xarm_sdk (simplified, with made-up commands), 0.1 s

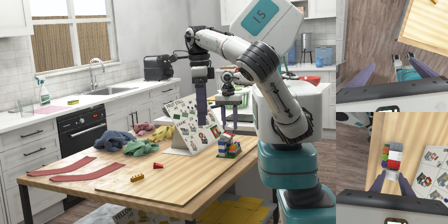R 230 -562 142, -1 0 -100, 93 -35 0, 47. L 325 181 371, 0 0 -100, 0 -100 0, 128. Base. Camera 259 1450 657, 14 -97 -20, -99 -12 -8
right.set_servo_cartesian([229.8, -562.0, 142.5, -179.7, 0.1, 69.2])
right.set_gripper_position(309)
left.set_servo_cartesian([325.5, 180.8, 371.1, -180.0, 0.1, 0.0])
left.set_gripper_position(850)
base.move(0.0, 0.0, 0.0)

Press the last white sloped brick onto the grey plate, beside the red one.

right.set_servo_cartesian([230.8, -561.0, 131.5, -179.7, 0.1, 69.3])
right.set_gripper_position(236)
